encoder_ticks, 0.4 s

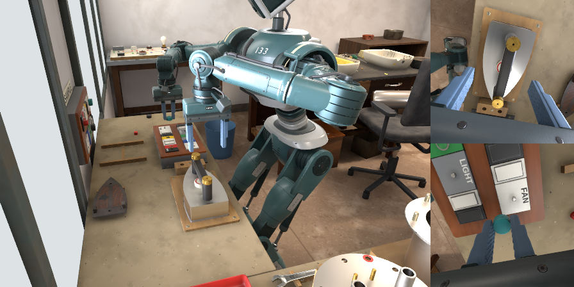R joints 78 54 -81 122 -97 93 -17, 381 -199 88, 1 0 -100, 99 -10 1, 23. L joints 100 66 -86 114 99 -100 -48, 400 297 195, 0 0 -100, 99 -11 0, 75. Torso joints 347. Base. Camera 649 979 560, -33 -83 -45, -93 37 0
2933,2658,1125,3433,942,3106,1857,23,3186,2803,1067,3348,3172,908,1506,75,347,0,0,2048

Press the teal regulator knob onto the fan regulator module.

2933,2597,1121,3365,928,3103,1850,15,3185,2803,1067,3348,3173,909,1505,75,347,0,0,2048
